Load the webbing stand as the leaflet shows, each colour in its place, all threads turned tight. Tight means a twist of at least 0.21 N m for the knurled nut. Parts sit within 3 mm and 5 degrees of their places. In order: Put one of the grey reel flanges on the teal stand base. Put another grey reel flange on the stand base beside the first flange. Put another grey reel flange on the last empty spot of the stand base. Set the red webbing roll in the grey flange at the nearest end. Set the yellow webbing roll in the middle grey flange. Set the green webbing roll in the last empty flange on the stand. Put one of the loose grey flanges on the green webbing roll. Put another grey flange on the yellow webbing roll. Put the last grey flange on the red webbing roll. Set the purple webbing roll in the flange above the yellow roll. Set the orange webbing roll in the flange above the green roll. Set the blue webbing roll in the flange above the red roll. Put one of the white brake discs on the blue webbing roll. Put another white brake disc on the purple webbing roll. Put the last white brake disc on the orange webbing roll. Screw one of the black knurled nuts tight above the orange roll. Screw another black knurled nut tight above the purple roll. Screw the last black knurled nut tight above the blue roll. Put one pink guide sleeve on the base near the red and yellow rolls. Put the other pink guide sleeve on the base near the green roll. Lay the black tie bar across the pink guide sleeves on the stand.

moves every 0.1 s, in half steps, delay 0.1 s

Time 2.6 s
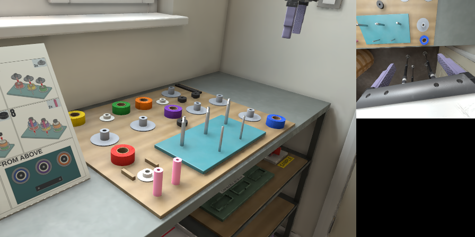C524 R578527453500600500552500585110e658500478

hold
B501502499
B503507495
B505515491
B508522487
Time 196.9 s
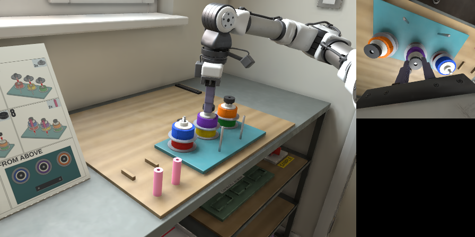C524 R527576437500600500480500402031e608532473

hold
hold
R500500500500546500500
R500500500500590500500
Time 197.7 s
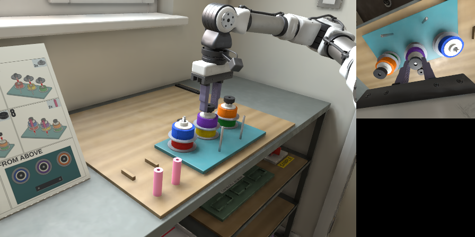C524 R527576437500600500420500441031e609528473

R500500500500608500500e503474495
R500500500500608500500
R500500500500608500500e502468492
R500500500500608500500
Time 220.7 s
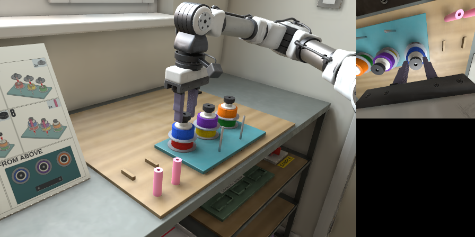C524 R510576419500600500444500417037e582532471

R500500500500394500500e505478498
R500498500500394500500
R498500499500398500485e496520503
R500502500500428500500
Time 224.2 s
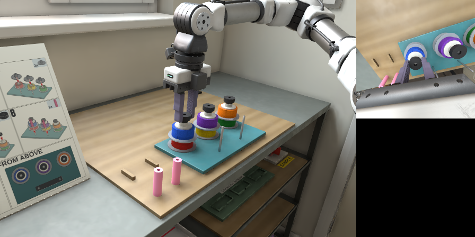C524 R510576419500600500579500562031e586513467

R499500502500608500500e501494498
R499500502502608501500e499506502
R499500502502608501500
R499500502500602500510
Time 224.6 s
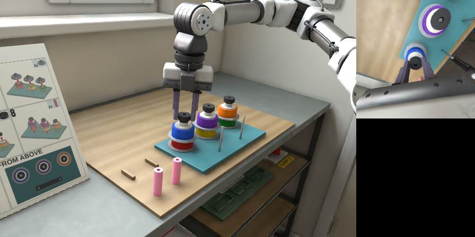C524 R510576419500600500599500485031e586513467

R499500502500572500506
hold
R500500500500468500500
R500500500500418500500e496522507
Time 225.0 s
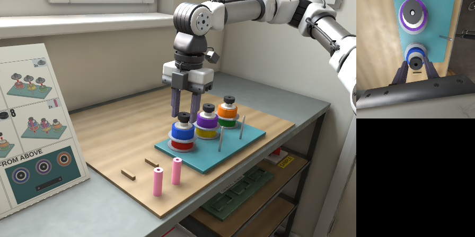C524 R510576419500600500586500449041e586511466

R500502500500396500500
R500500500500392500500
R500500500502392501500e495532509
R500500500502392501500
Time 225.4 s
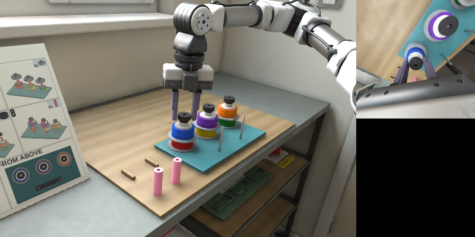C524 R510576419500600500597500523037e585518469

R500500500500392500500e495526504
R500502500500392500500
R500500500500392500500
R501500498500392500500e494526503
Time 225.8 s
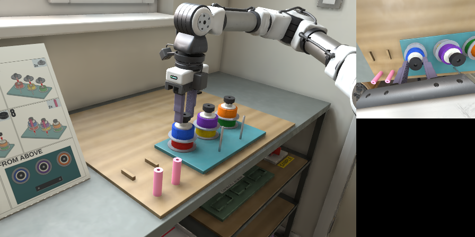C524 R510576419499600500550501587037e584524470

R500500500501392498500
R500500500502392501500e493520501
R500500500500392500500
R500500500500392500500
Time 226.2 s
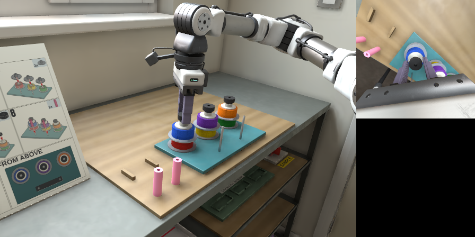C524 R510576419499600500471500596037e583530470

R500500500500392500500e496518500
R500500500502392501500e499490497
R500500500502394501500e501484498
R500500500500392500500e500496500
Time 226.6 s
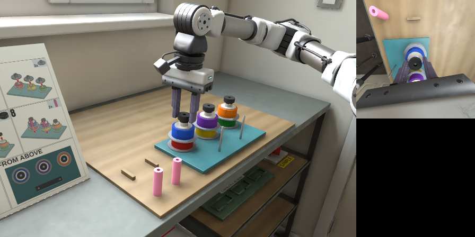C524 R510576419499600500410499544037e582532471

R500500500500392500500
R500500500500392500500e502500501
R500500500500392500500e503484499
R502500501500392500500e501492498
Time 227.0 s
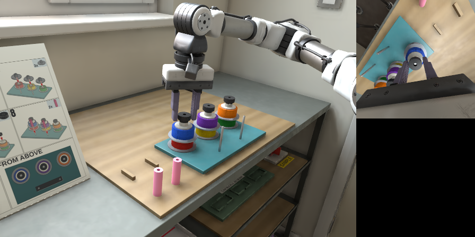C524 R510576419500600500406500465037e582532471

R500500500500392500500
R500500500500392500500e496514500
R500500500500394500500e503484499
R500500500502394501500e503486499
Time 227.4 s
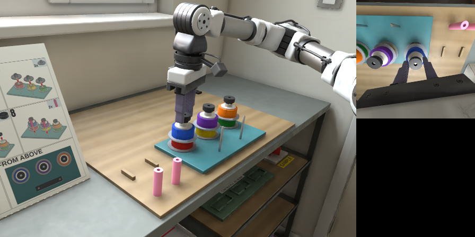C524 R510576419500600500461500408037e582533471

R500500500502392501500
R500500500500398500486e494520499
R500500500500430500500
R500500500500464500500
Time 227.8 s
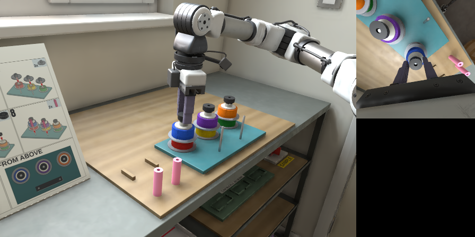C524 R510576419500600500535500406037e582534471

R500500500500486500500
hold
hold
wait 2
R500500500500546500490e502490501
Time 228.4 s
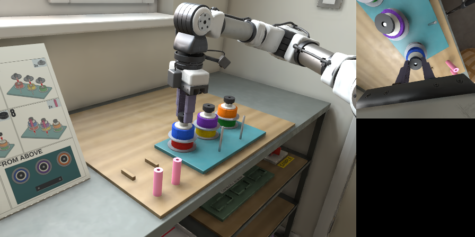C524 R510576419500600500544500410029e582535471

R500500500500590500500e503480499
R500500500500606500500e505474498
R500500500500608500500
R500500500500608500500e507476499
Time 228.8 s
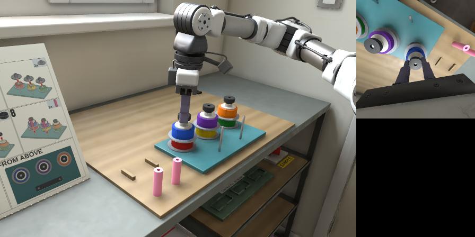C524 R510576419500600500482500402029e582531471

R500500500500608500500
R500500500500608500500e507476499
R500500500500608500500e508470497
R500500500500608500500
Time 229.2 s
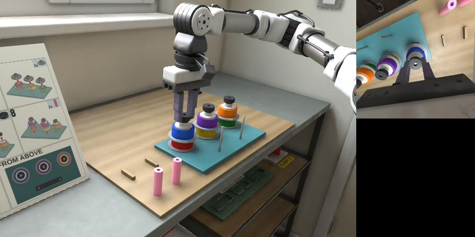C524 R510576419500600500416500445029e583526470

R500500500500608500500e506474497
R500500500499608502500e508466493
R500500500500608500500
R500500500500608500500e505466491
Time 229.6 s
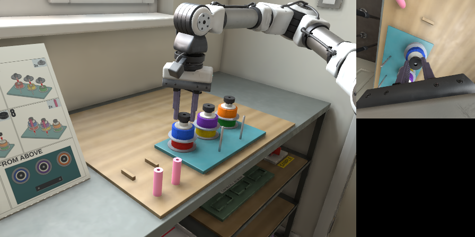C524 R510576419500600500403500524029e585520469

R500500500500608500500
R500500500500608500500e505468491
R500500500500608500500e501494498
R500500500500608500500
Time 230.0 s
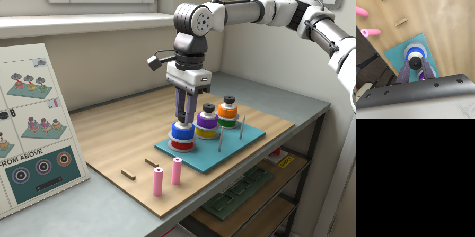C524 R510576419500600500451500587029e586513467

R500500500500608500500e501494498
R500500500500608500500e499506502
R500500500500608500500
R500500500500608500500e500500500
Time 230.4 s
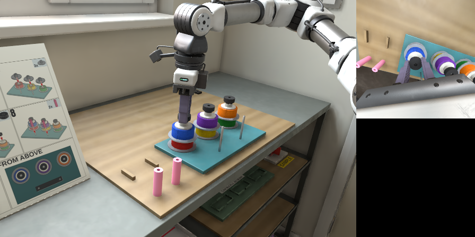C524 R510576419500600500529500596029e586513467

R500500500500608500500e499506502
R499500502500608500500
R499500502500608500500e499504502
R499500502500608500500
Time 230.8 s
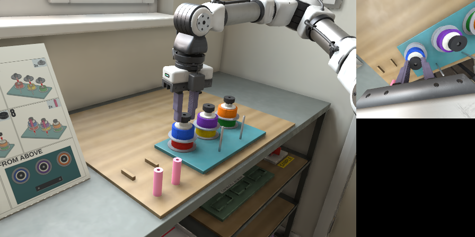C524 R510576419500600500590500544029e586512467

R500500500500608500500
R500500500500608500500e500500500
R499500502500602500510
R499500502500570500508
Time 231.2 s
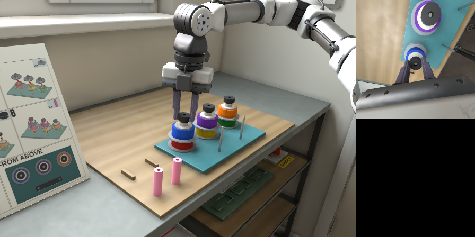C524 R510576419500600500594500466029e586512467

hold
R500500500500470500500
R500500500500420500500
R500502500500396500500
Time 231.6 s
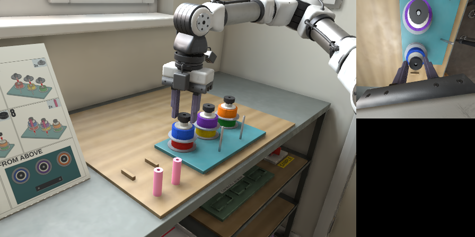C524 R510576419500600500593500463037e586512467

R500500500500392500500e495534509
R500500500500394500500
R500500500500394500500e495524504
R500500500500392500500
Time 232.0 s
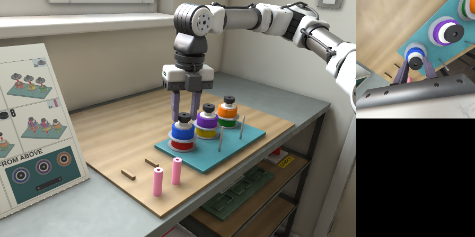C524 R510576419500600500595501532037e585520469

R500500500500392500500
R500500500500394500500e494526503
R500500500502394501500
R500500500502394501500e495522502
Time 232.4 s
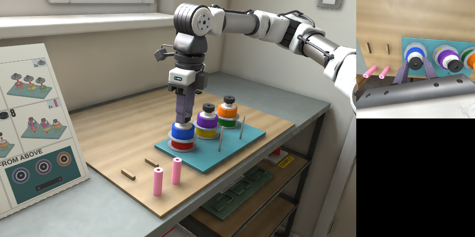C524 R510576419499600500533500594037e584526470

R500500500500394500500
R500500500500392500500e495522502
R500500500500392500500
R500500500500394500500e494516499
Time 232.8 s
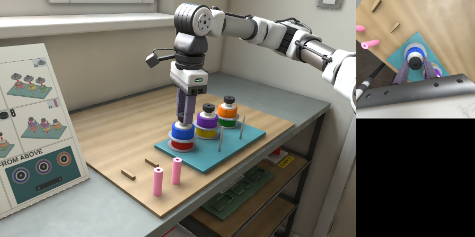C524 R510576419499600500454500589037e583532471

R500502500502394501500e501488498
R500500500502392501500e504482500
R500498500500392500500
R500500500500394500500e492518498
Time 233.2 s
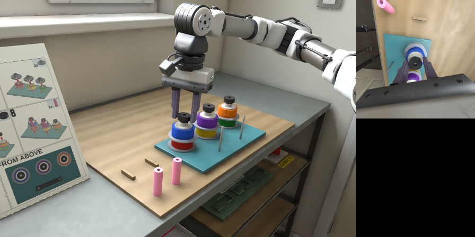C524 R510576419499600500404499528037e583532471

R500502500500394500500e501492498
R500500500502394501500e504478497
R500498500502394501500
R500500500500392500500e496514500
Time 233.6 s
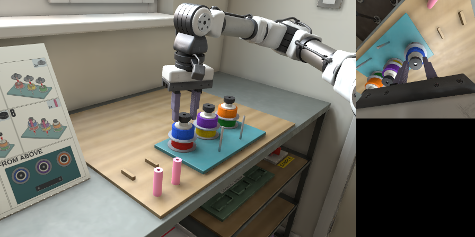C524 R510576419499600500413500450037e583531471

R500502500500392500500e499510502
R500500500500394500500e503484499
R500500500500400500485e503486499
R500500500500430500500
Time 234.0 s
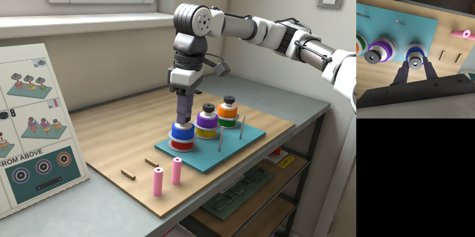C524 R510577419500600500475500403037e582532471

R500500500500464500500
hold
hold
R500500500500500500500
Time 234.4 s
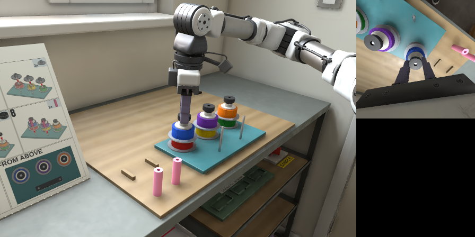C524 R510576419500600500500500400031e582533471

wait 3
R500500500500544500500e503488499
R500500500500590500500
R500500500500606500500e505476498
R500500500500606500500
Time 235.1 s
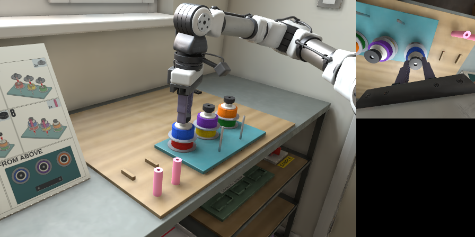C524 R510576419500600500459500409031e583531471

R500500500500606500500e506470497
R500500500500608500500
R500500500500608500500e505472496
R500500500500608500500
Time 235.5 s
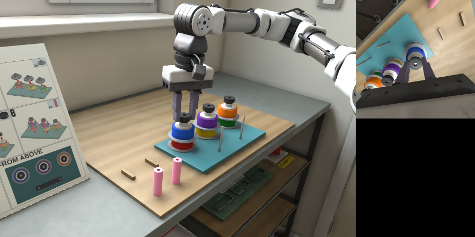C524 R510576419500600500406500467031e584525470

R500500500500608500500e505468494
R500500500500606500500
R500500500500606500500e505470494
R500500500500608500500e505466491
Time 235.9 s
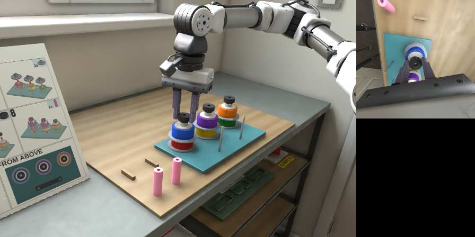C524 R510577419500600500411500545031e585519469

R498500499500608500500
R498500499500608500500e502486496
R498500499499608502500e502500501
R498500499499608502500
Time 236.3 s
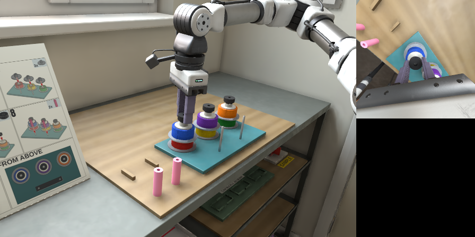C524 R510577419500600500471500596031e586513467

R498500499500608500500e499504502
R499500502500608500500
R499500502500608500500e501494498
R499500502500608500500e501508503
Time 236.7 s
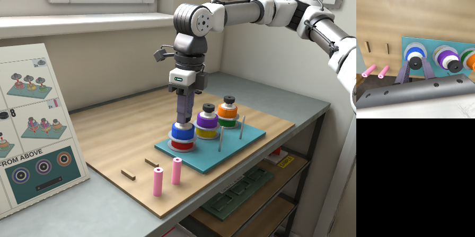C524 R510577419500600500549500587031e586513467

R500500500500608500500
R500500500500602500500e501494498
R500500500500564500500
hold
